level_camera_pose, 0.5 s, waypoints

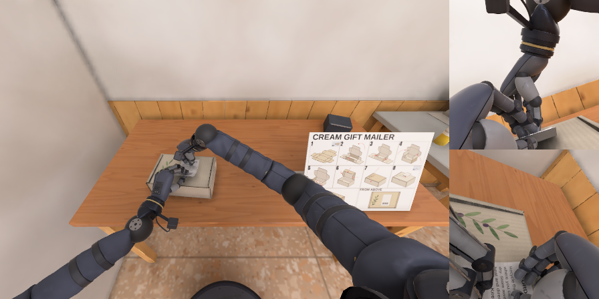R -151 504 448, -3 100 2, -77 -4 64, 13, tips 15 33 124, 21 61 126, 4 61 125, -12 61 121, -27 64 109. L -153 492 375, 41 54 74, 5 79 -61, 2, tips 15 -37 124, 24 -53 126, 7 -55 125, -10 -43 56, -22 -42 51. Base. Head -8 44. Camera 1379, 0 69 72, 100 0 0
R462626362497600502423496564013t500500500i500500500m500500500r500500500l500500500 L462623344541554574505579439002t500500500i500500500m500500500r500500500l500500500 B500500500 E500500

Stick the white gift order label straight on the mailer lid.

R462628362497600502423497564014t502499501m500500501l500501500 L461623344541554574505579439021t501511500i500491500m500493500r500501507l501502506
